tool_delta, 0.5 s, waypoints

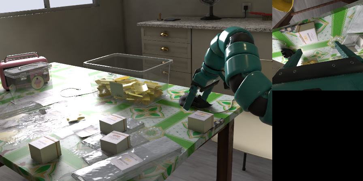R 189 400 1034, -32 91 26, -66 -1 -75, 110. Camera 1266, -2 32 95, 100 6 0

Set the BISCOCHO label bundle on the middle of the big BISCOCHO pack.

R537465507501502499500
